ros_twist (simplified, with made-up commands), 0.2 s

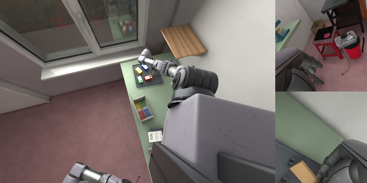R 160 -669 73, -4 18 -98, -99 -17 1, 0, tips 15 38 124, 21 54 126, 5 52 126, -12 41 57, -27 39 53. L 382 390 70, 8 4 -100, 92 -39 6, 96, tips 15 12 123, 26 -105 124, 5 -106 125, -16 -106 122, -40 -102 103. Base. Head -74 69. Camera 175 -54 923, 10 -35 -93, -96 -27 0

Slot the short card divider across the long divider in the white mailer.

right_twist: {linear: {x: 0.007, y: 0.044, z: 0.139}, angular: {x: -0.09, y: 0.05, z: 0.41}}
right_gripper: {position: 0.000}
right_thumb: {thumb_x: 0.000, thumb_y: 0.000, thumb_z: 0.000}
right_index: {index_x: 0.000, index_y: 0.000, index_z: 0.000}
right_middle: {middle_x: 0.000, middle_y: 0.000, middle_z: 0.000}
right_ring: {ring_x: 0.000, ring_y: 0.000, ring_z: 0.000}
right_little: {little_x: 0.000, little_y: 0.000, little_z: 0.000}
left_twist: {linear: {x: 0.000, y: 0.000, z: 0.000}, angular: {x: 0.00, y: 0.00, z: 0.00}}
left_gripper: {position: 0.096}
left_thumb: {thumb_x: 0.000, thumb_y: 0.000, thumb_z: 0.000}
left_index: {index_x: 0.000, index_y: 0.000, index_z: 0.000}
left_middle: {middle_x: 0.000, middle_y: 0.000, middle_z: 0.000}
left_ring: {ring_x: 0.000, ring_y: 0.000, ring_z: 0.000}
left_little: {little_x: 0.000, little_y: 0.000, little_z: 0.000}
cmd_vel: {linear: {x: 0.000, y: 0.000}, angular: {z: 0.00}}
head: {pan: 0.00, tilt: 0.00}
